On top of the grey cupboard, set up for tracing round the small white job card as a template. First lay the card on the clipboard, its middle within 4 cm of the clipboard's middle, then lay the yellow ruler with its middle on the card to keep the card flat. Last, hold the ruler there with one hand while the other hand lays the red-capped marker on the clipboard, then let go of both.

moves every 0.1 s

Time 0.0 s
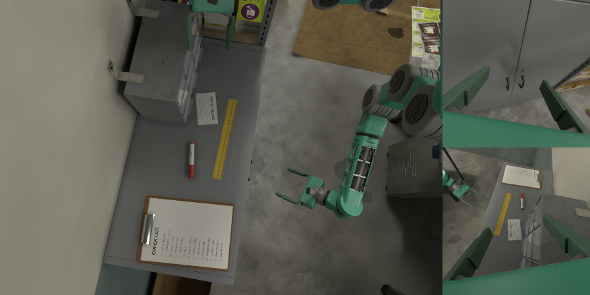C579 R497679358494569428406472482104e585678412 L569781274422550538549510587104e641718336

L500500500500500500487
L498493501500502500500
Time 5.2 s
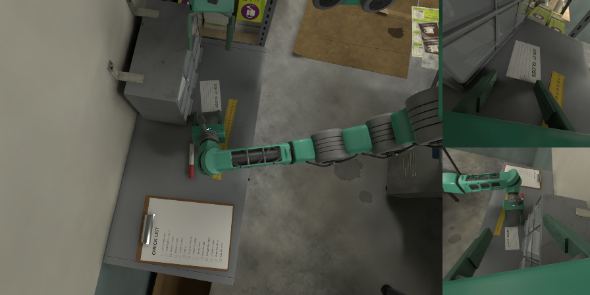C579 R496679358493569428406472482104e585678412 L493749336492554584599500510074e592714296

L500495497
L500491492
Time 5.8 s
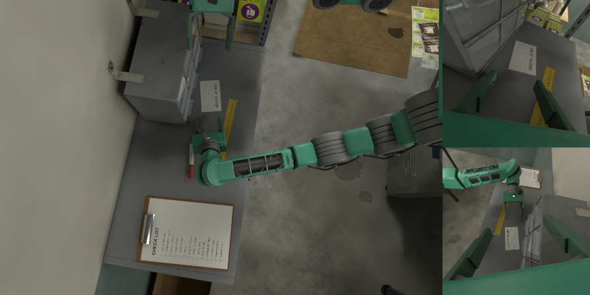C579 R497679358494569428406472482104e585678412 L494742325491554584599500510074e592712293

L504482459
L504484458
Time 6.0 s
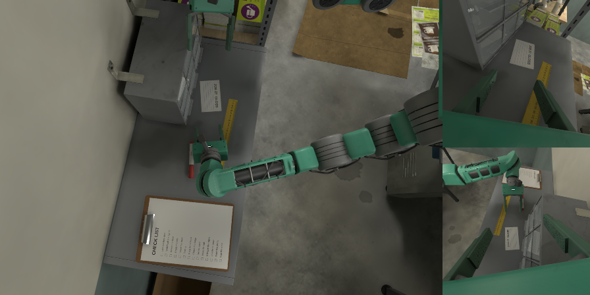C579 R497679358494569428406472482104e585678412 L494739319491554584599500510074e591711291

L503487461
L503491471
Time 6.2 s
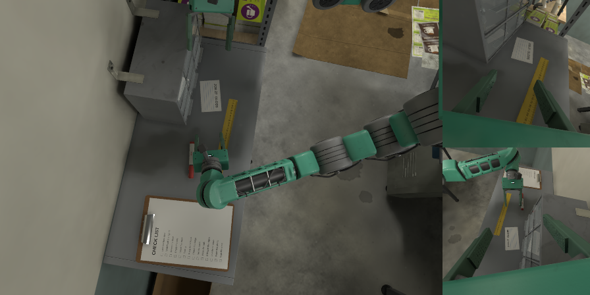C579 R497679358493569428406472482104e585678412 L495737311491554584599500510074e590709288

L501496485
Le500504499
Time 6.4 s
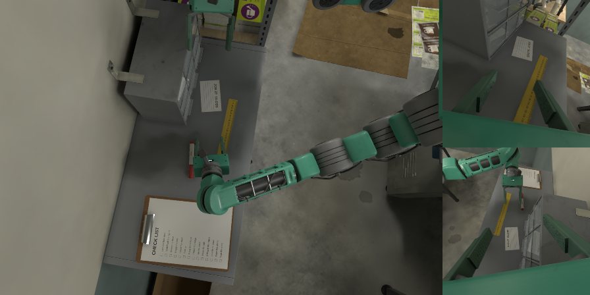C579 R497679358493569428406472482104e585678412 L496736307491554584599500510074e590708286

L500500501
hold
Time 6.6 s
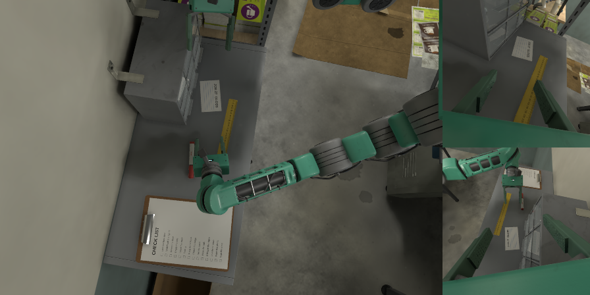C579 R496679358493569428406472482104e585678412 L496736307492554584599500510074e590708286

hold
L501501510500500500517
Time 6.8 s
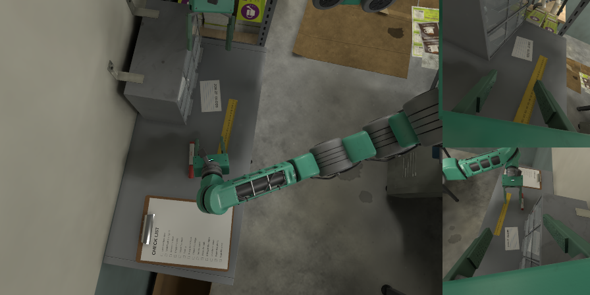C579 R496679358494569428406472482104e585678412 L496736307492554584599500510074e590708286

L502502521
L503504532
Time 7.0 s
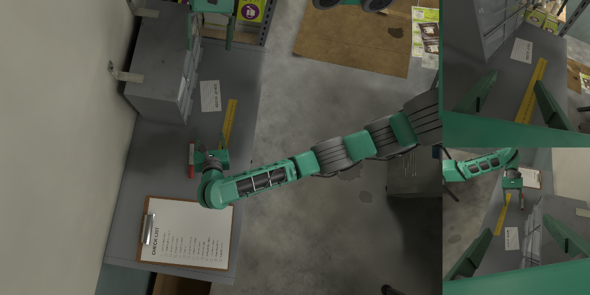C579 R496679358494569428406472482104e585678412 L496736312492554584599500510076e591709288

L503507538
L502509544500501500500
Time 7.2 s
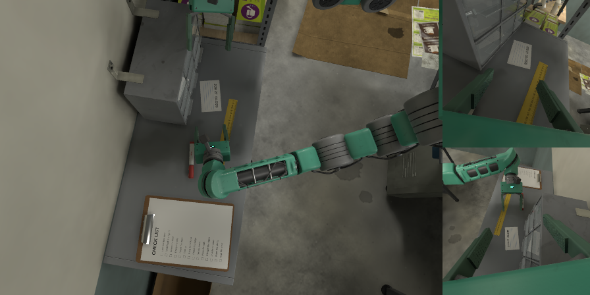C579 R496679358494569428406472482104e585678412 L497738320492554584599500510091e592711291

L502511547
L501514547
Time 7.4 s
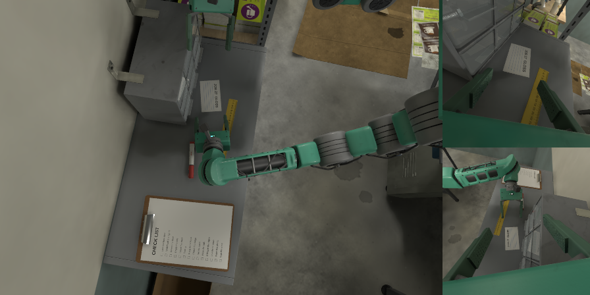C579 R496679358494569428406472482104e585678412 L497740329492554584600500509091e594712294

L500515544
L499516539500501500500
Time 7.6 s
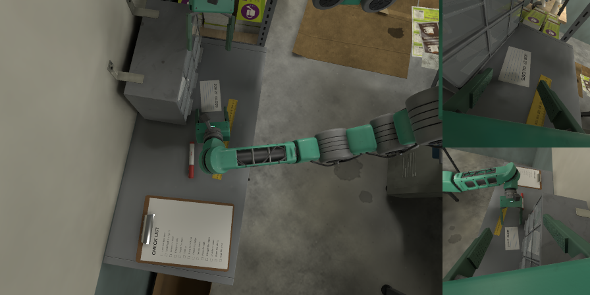C579 R497679358494569428406472482104e585678412 L497743338493554584600500509091e595714296

L499513533
L498512525
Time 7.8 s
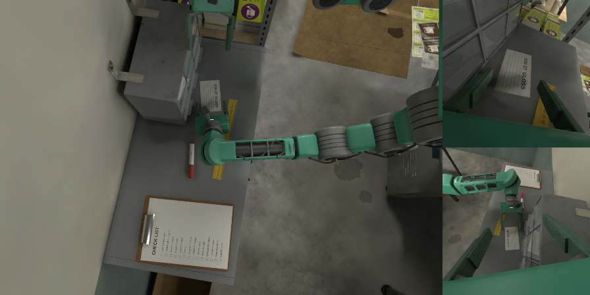C579 R496679358493569428406472482104e585678412 L496746344493555584600500508091e595714298

L499512519
L499510511
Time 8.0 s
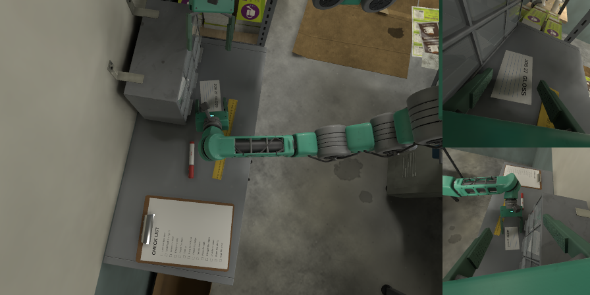C579 R497679358494569428406472482104e585678412 L496748348493555584600500508091e595715300

L500508504
hold
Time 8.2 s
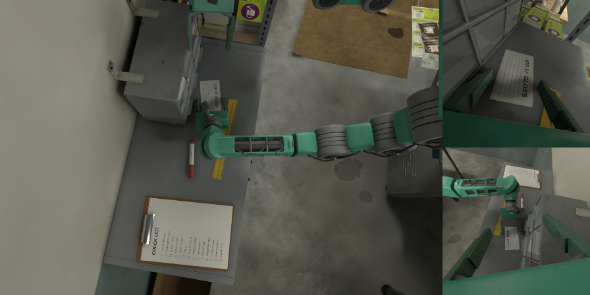C579 R496679358493569428406472482104e585678412 L496749348493554584600500508091e595715300

hold
L500502499500500500490
L500502499500500500490
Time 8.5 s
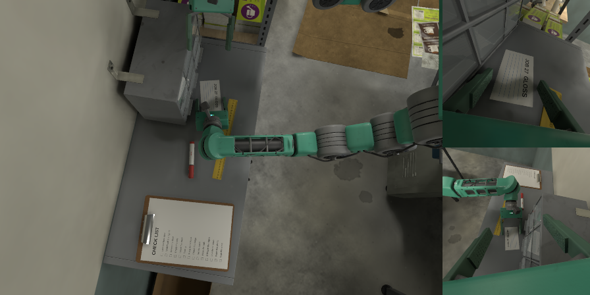C579 R496679358493569428406472482104e585678412 L496749348493554584600500508091e595715300

L500502499500500500490
hold
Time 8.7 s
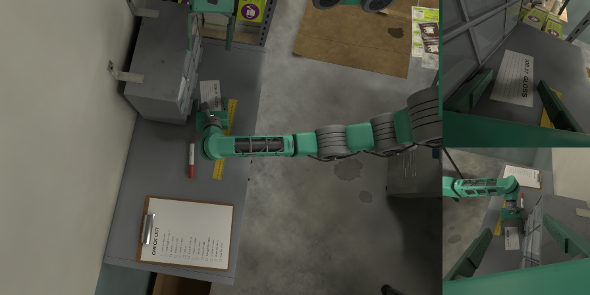C579 R497679358494569428406472482104e585678412 L496749348493554584600500508091e595715300

hold
L500501500499499500490
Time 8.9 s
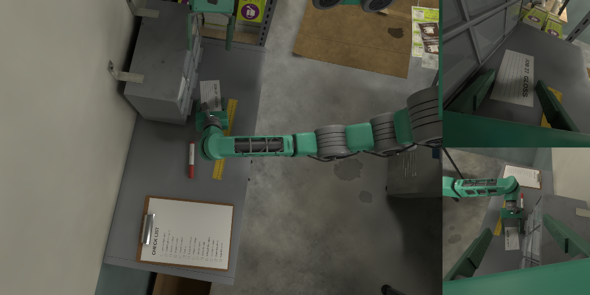C579 R496679358493569428406472482104e585678412 L496749348493554584600500508082e595715300

L501501500
hold
